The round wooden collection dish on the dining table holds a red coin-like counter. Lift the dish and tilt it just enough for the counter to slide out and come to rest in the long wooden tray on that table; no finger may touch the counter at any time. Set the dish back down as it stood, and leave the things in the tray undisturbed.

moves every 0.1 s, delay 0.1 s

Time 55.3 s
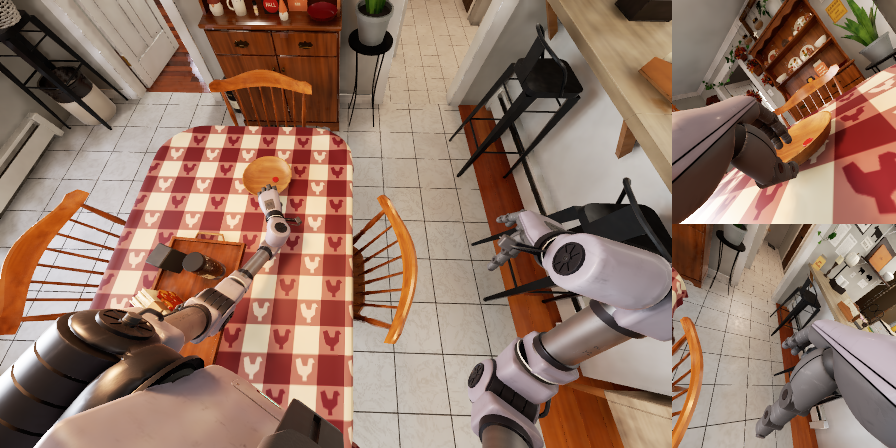C567 R591618289500600500549500587096t515488623i526605624m505606625r484606622l460602603e581632218 L438706369480577561525564427027t515474624i522433625m505432626r487432622l467431609e424651254 E530567

L499503504
L499504503
L499504503
L499504504
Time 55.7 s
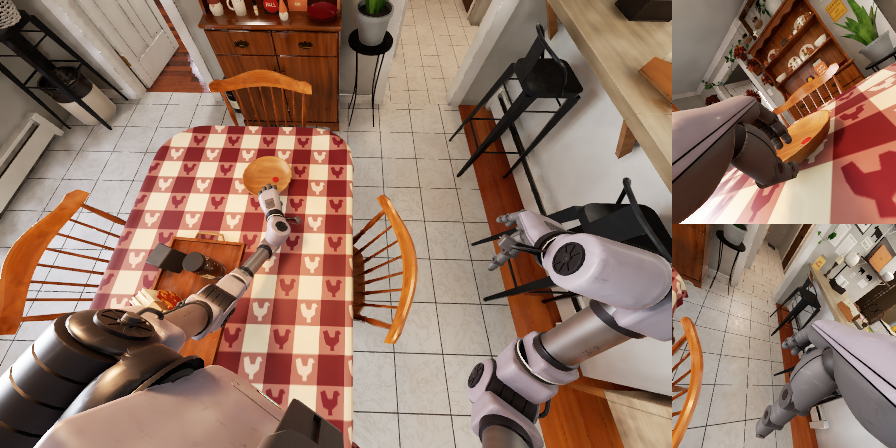C567 R591618289500600500549500587096t515488623i526605624m505606625r484606622l460602603e581632218 L437707371480577561525564427027t515474624i522433625m505432626r487432622l467431609e424651257 E530567

L499504504
L499505503
L499504503
L499504504
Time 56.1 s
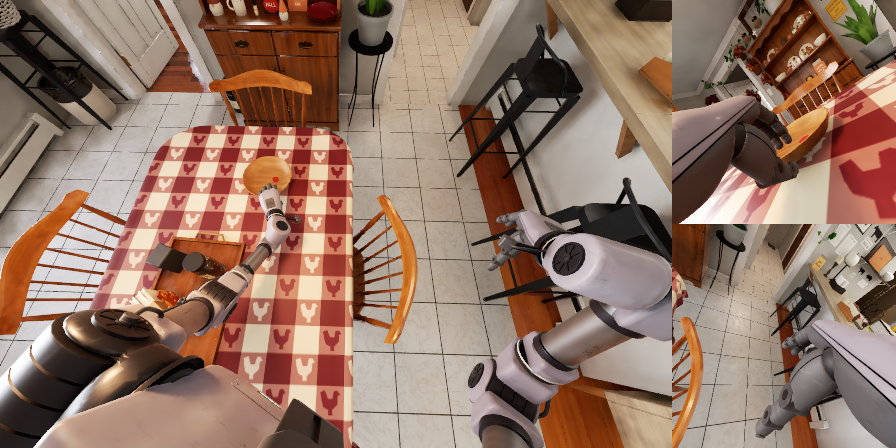C567 R591618289500600500549500587096t515488623i526605624m505606625r484606622l460602603e581632218 L437709372480577561525564427027t515474624i522433625m505432626r487432622l467431609e425651259 E530567

L499504504
L498504503
L498504503
L499504503
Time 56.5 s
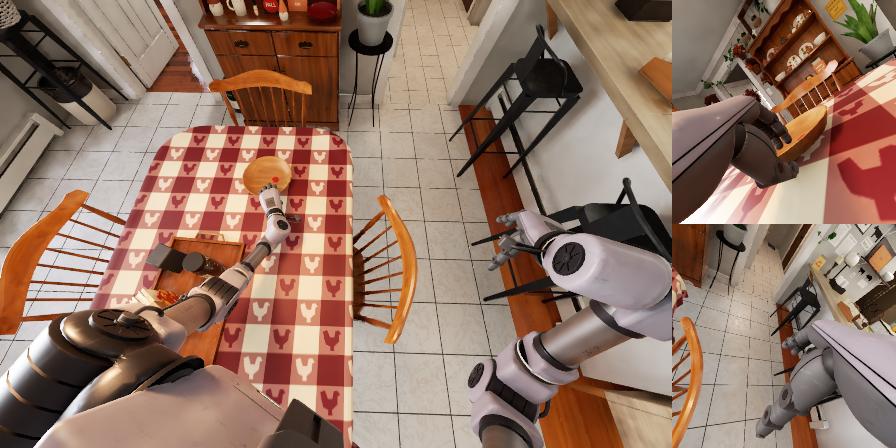C567 R591618289500600500549500587096t515488623i526605624m505606625r484606622l460602603e581632218 L436711374480577561525564427027t515474624i522433625m505432626r487432622l467431609e426650261 E530567

L499504504
L499505503
L499504503
L499504503
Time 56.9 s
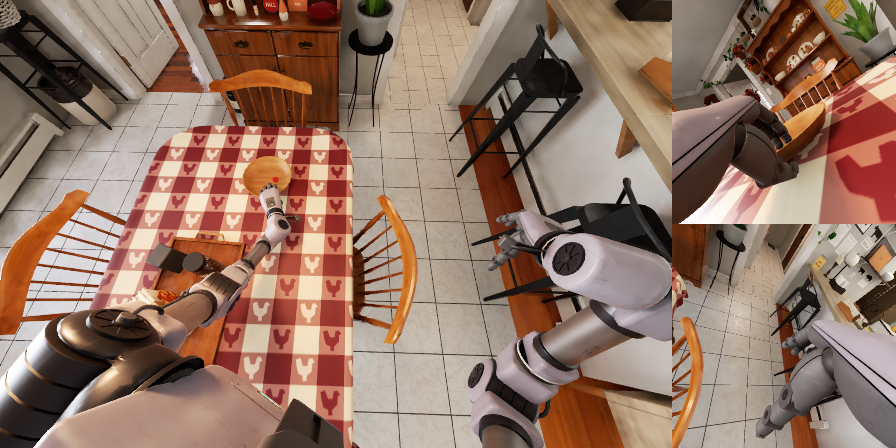C567 R591618289500600500549500587096t515488623i526605624m505606625r484606622l460602603e581632218 L436713375480577561525564427027t515474624i522433625m505432626r487432622l467431609e427649264 E530567

L499504504
L499504504
L499504503
L500500499
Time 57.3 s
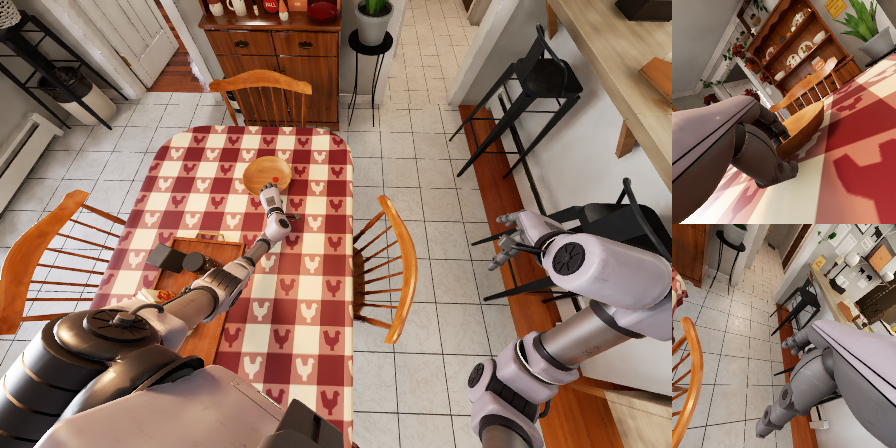C567 R591618289500600500549500587096t515488623i526605624m505606625r484606622l460602603e581632218 L435714377480577561525564427025t515473624i522433625m505432626r487432622l467431609e428649267 E530567

Lt500503501
Lt500502501
hold
hold
